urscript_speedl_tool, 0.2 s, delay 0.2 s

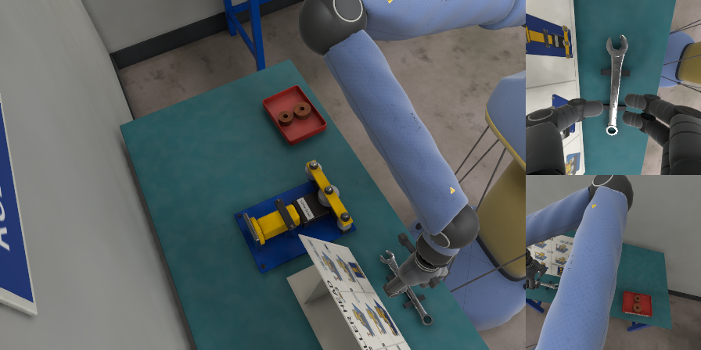R 280 1120 323, 0 100 0, 91 0 40, 30, tips 0 -27 159, 15 26 160, -15 25 160. Base. Camera 1182, -7 86 51, 100 8 0

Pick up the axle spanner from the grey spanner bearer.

speedl(in_tool([0.002, 0.001, 0.115, 0.00, 0.00, 0.00]), a=5)
rq_move(212)
set_thumb([0.000, 0.000, 0.000])
set_index([0.000, 0.000, 0.000])
set_middle([0.000, 0.000, 0.000])
set_base([0.000, 0.000, 0.00])
